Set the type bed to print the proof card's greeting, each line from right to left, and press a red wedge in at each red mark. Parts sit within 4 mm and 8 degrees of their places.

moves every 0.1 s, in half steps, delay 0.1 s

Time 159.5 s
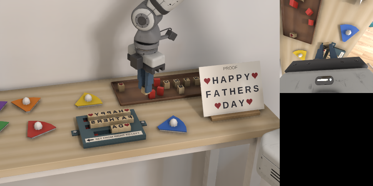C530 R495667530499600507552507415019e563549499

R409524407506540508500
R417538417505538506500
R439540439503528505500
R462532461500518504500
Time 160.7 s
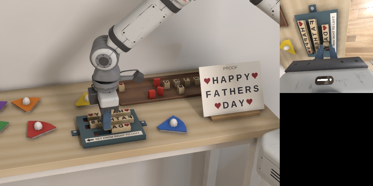C530 R475681510498599512523512404019e547563489

R502514499
hold
R501502497
R502502495497500499500
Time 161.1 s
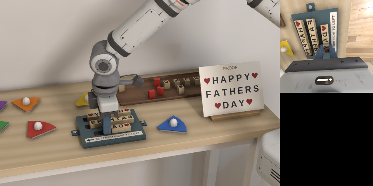C530 R476683510498599512523512404019e546563489

R504504498490500498500
R504508500485500497500
R505512502485500497500
R504512503487500497500
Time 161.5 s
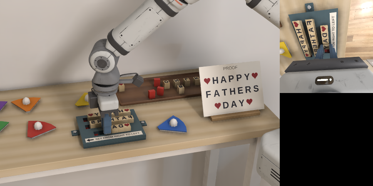C530 R476684510500600504524503403019e546565492

R501506502493500499500
hold
hold
R500500500
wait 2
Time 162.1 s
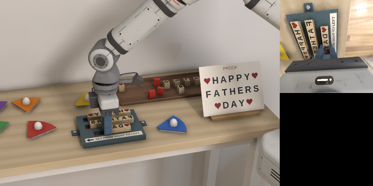C530 R476685510500600500524500403019e546566493

hold
R500500500500500500510
R500500500500500500509
hold
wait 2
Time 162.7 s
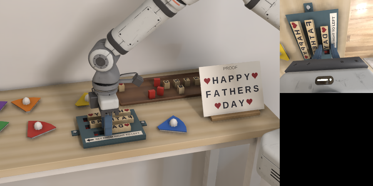C530 R476685510500600500524500403028e546566493

hold
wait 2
R500484500
R502468504
R503450514
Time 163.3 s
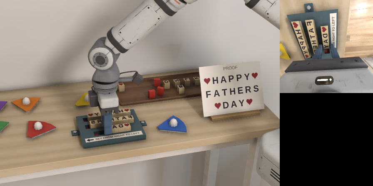C530 R476681510500600500524500403028e547564493

R505446531
R507460566
R511484600
R513496626499498498500
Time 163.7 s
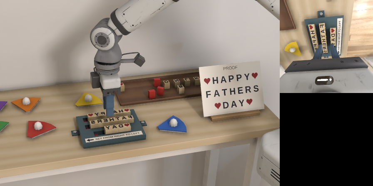C530 R478673527500600500524500403028e551561500

R516500636
R515500638
R515500638
R515502634501498502500
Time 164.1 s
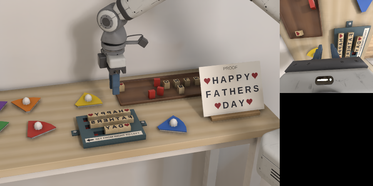C530 R481673554501600499525499403028e552568515

R513504621
R510512589
R506518555
R504512525
